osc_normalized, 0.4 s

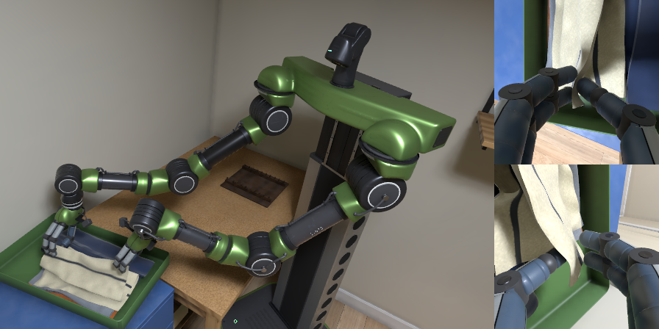R 794 -312 95, 55 38 -75, 61 43 67, 9, tips 0 -14 145, 12 11 147, -12 14 146. L 636 -133 125, 50 -12 -86, -77 -53 -37, 0, tips 0 8 147, 12 -8 148, -12 -7 148. Base. Camera 798 576 939, -54 -66 -52, -82 56 13

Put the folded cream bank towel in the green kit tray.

[0.000, 0.000, 0.000, 0.000, 0.000, 0.000, 1.00, 0.000, 0.041, 0.000, 0.000, -0.036, 0.001, 0.000, -0.036, 0.001, 0.000, 0.000, 0.000, 0.000, 0.000, 0.000, 1.00, 0.000, 0.000, 0.000, 0.000, 0.000, 0.000, 0.000, 0.000, 0.000, 0.000, 0.000, 0.000]
